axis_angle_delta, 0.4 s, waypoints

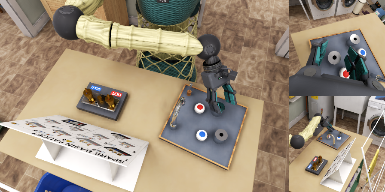R 703 297 96, 50 41 -76, 64 -77 0, 61. Camera 1110 117 834, -47 -14 -87, -17 98 -7

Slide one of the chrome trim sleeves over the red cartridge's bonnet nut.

position: 0.2 -0.2 -2.3; rotation: 0.66 0.47 -0.58 0.2
